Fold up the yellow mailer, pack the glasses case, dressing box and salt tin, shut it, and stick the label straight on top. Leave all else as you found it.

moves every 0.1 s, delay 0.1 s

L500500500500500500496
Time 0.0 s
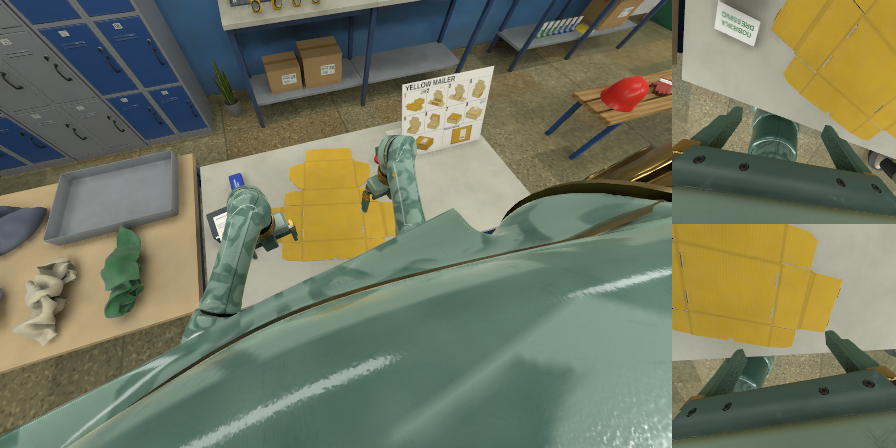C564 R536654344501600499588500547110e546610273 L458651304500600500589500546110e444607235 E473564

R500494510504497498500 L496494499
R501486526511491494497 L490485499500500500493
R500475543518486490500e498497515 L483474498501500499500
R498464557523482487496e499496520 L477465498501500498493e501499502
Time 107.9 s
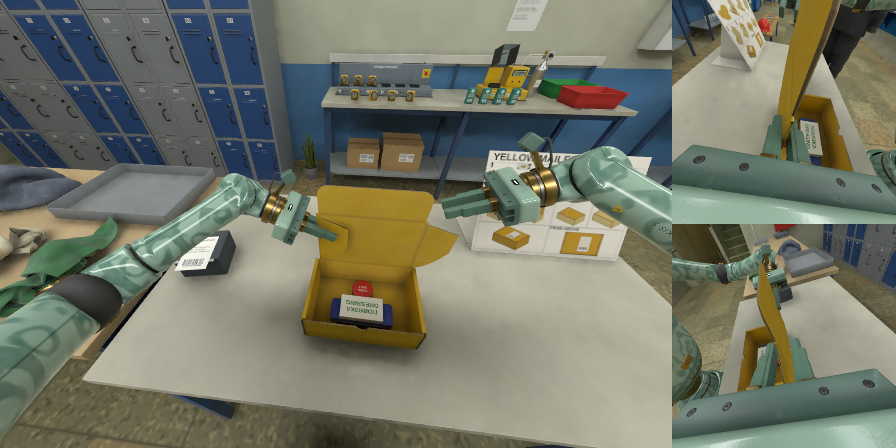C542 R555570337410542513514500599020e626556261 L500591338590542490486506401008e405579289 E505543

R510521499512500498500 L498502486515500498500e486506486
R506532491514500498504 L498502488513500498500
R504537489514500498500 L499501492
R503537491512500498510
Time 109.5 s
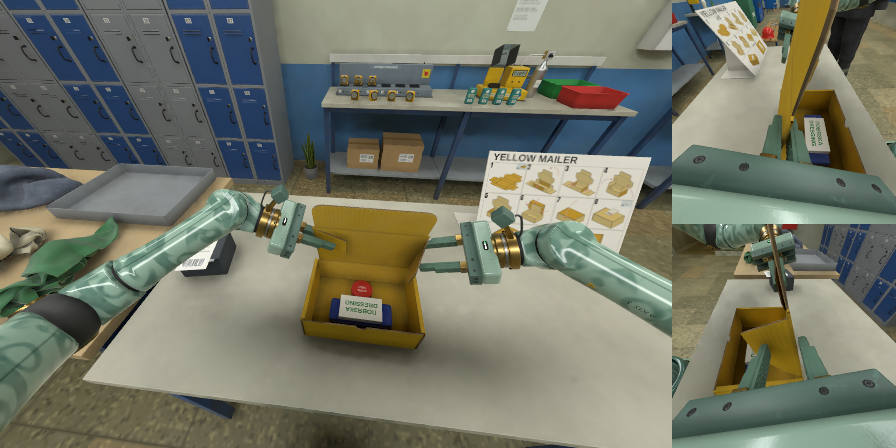C542 R543592325412541523513473595040e628568249 L499592333591541498486526404008e399582283 E505543

R491504492512501499500e503501491 L499504489513500498500
R496506489515500498500 L499506487516500498500
R498508487517500498500 L499508486518500498500
R498510487518500497500 L498509485519500497500
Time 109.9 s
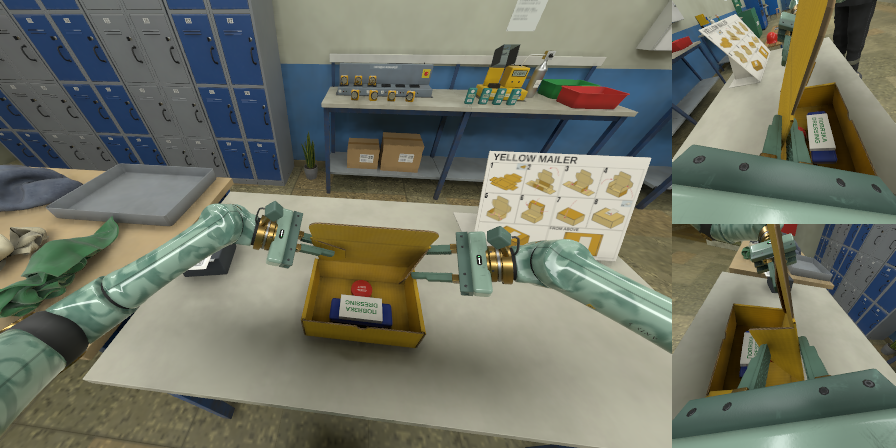C542 R540595321413538531512455589040e629569246 L499594329592538506487544411008e396585278 E505543

R498511488518500497500 L498511486519500497500
R498511489518500497500 L498511487518500497500
R498511490517500498500 L498511489517500498500
R498510492514500498500 L499510491514500498500
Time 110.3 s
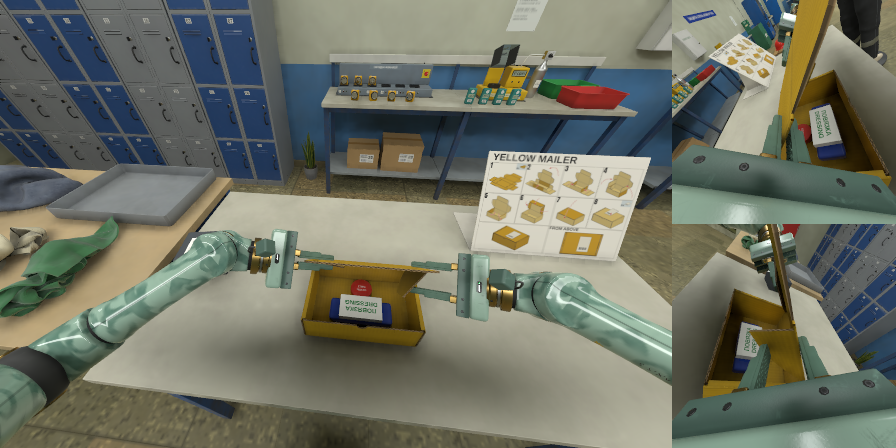C542 R539599316414532540510433574040e630573238 L498598323594531515490567426008e393591268 E505543

R498506495509500499500 L499507494508500499500
hold
hold
hold
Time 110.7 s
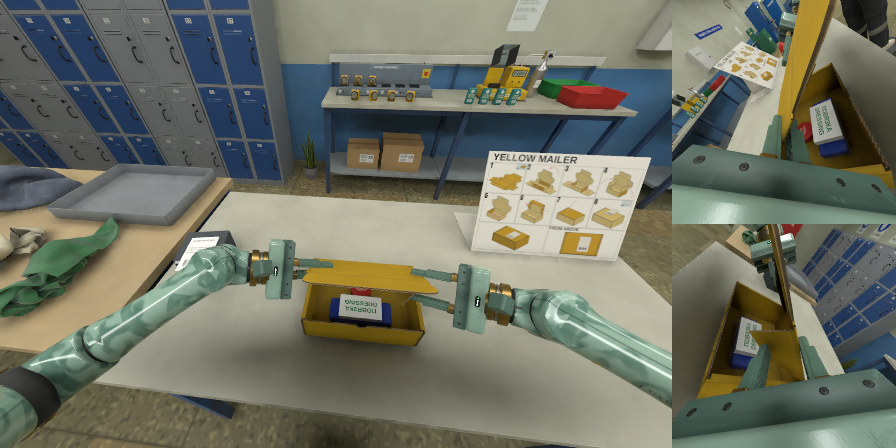C542 R539601314415528544509425566040e629576233 L498600321594528519491574434008e393594263 E505543

R511495499499498500507
R524489496500497500500
R536481491500497501493
R539473487500498500472e516465479
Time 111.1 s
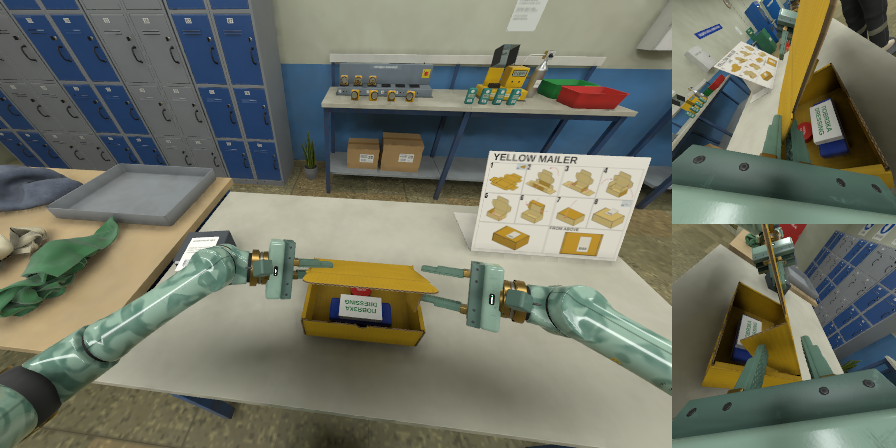C542 R545599313413528541507425566043e631574231 L498600321594528519491574434008e393594263 E505543

R525462493498500498500e515459490
R506456502495501496489e510465505
R488465504491503492500
R476478502487505489500
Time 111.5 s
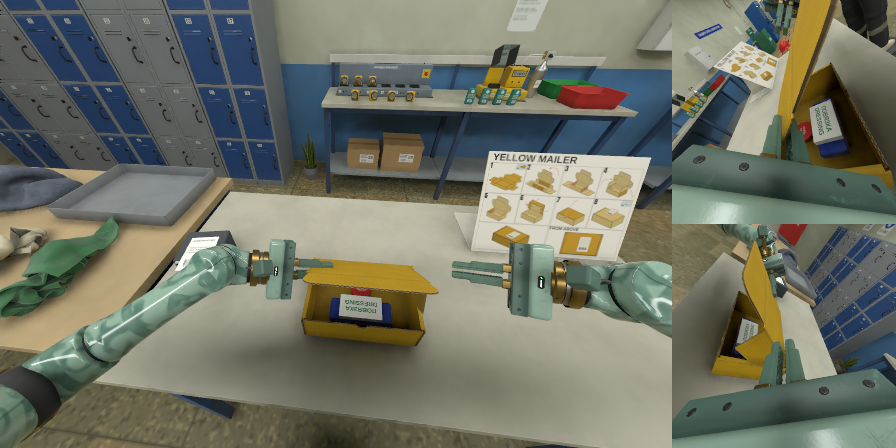C542 R553583312415534540504429570006e637559227 L498600321594528519491574434008e393594263 E505543

R470484501486506487494
R467488501484507485500
R465490501483509484500e480502562 L500501500500500500500
R461492502481510482500e471493575
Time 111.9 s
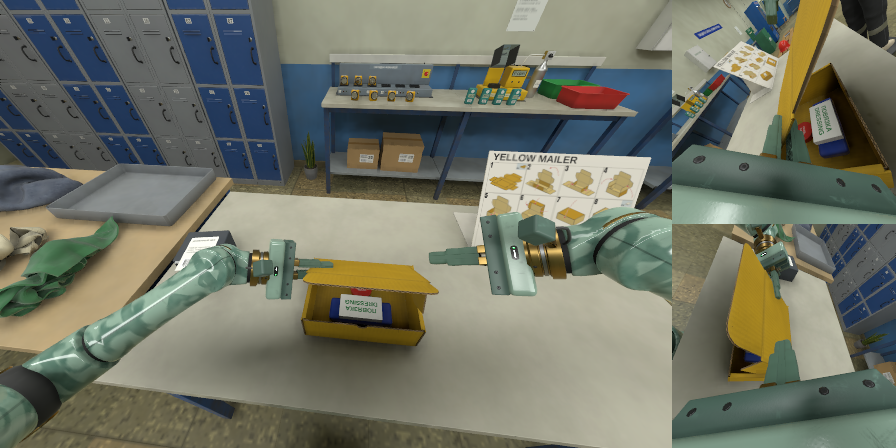C542 R540577312428559537498445584000e634558242 L498600321594528519491574434008e393594263 E505543

R455495501479511481500
R450497500478511479500
R449497500479511478500
R449497498479510478500
